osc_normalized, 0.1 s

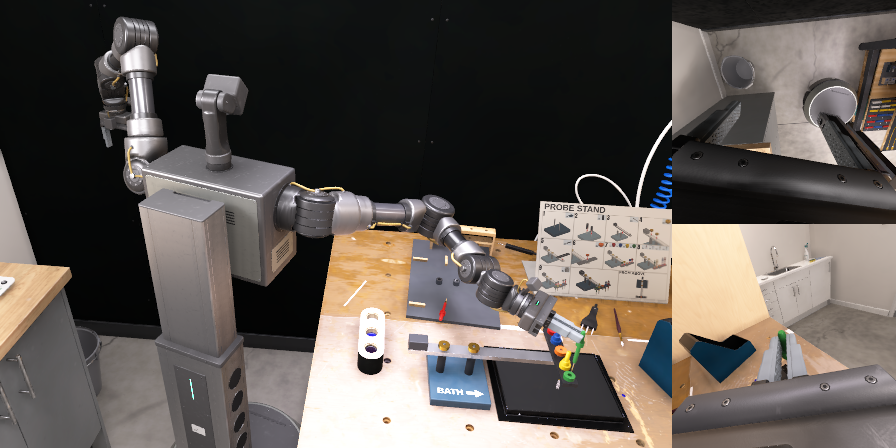R 76 -919 246, -21 -96 -18, -98 22 0, 9. L 308 576 344, 0 0 -100, 0 -100 0, 110. Base. Camera -1000 -755 1083, 79 32 -51, 39 -92 2

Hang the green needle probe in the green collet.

[0.001, -0.001, -0.019, 0.000, 0.000, 0.000, 0.88, 0.000, 0.000, 0.000, 0.000, 0.000, 0.000, -1.00, 0.000, 0.000, 0.000]
